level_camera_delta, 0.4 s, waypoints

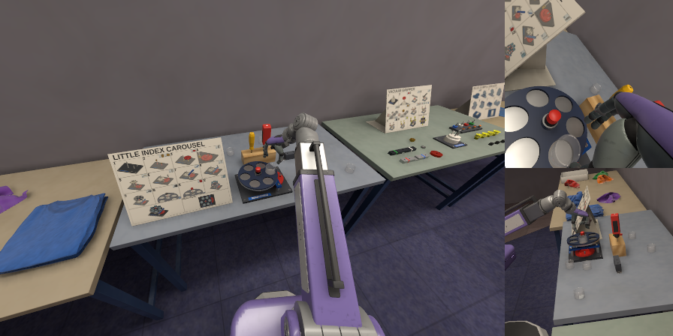R 90 482 605, -3 100 -2, -72 0 69, 58, tips 15 11 122, 23 84 123, 7 84 123, -9 31 78, -18 32 70. Base. Camera 644, 0 67 74, 100 0 0

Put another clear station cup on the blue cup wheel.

R499500500t500499500i500500500m500501500r500500500l500500501 B501468500
